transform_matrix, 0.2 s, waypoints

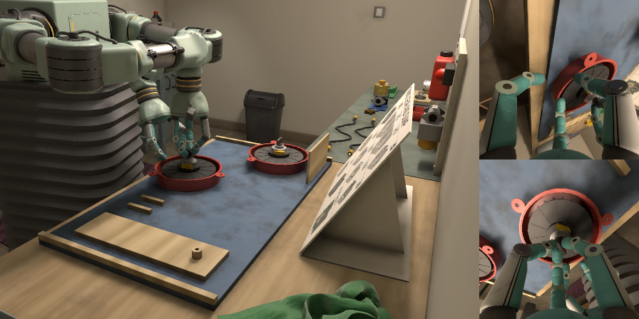R 461 -190 89, 0 0 -100, -99 16 0, 4, tips 0 -10 145, 12 6 147, -6 0 143. L 384 -138 48, 41 -27 -87, 85 46 26, 51, tips 0 35 145, 29 -17 146, -29 -14 146. Base. Camera 767 -1119 452, -18 91 -37, 98 20 3
right matrix: -0.158 -0.987 0.000 0.461 -0.987 0.158 -0.005 -0.190 0.005 -0.001 -1.000 0.089; gripper: 0.004; thumb: 0.000 -0.010 0.145; index: 0.012 0.006 0.147; middle: -0.006 0.000 0.143
left matrix: -0.329 0.848 0.415 0.384 0.847 0.459 -0.266 -0.138 -0.416 0.264 -0.870 0.048; gripper: 0.051; thumb: 0.000 0.035 0.145; index: 0.029 -0.017 0.146; middle: -0.029 -0.014 0.146
base: 0.000 0.000 0.000

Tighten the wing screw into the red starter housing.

right matrix: -0.714 -0.700 0.003 0.463 -0.700 0.714 0.002 -0.190 -0.004 -0.001 -1.000 0.088; gripper: 0.000; thumb: 0.000 -0.002 0.140; index: -0.006 -0.004 0.135; middle: 0.005 -0.003 0.136
left matrix: -0.343 0.856 0.387 0.383 0.847 0.460 -0.265 -0.136 -0.405 0.237 -0.883 0.037; gripper: 0.052; thumb: 0.000 0.035 0.146; index: 0.030 -0.017 0.146; middle: -0.029 -0.017 0.147
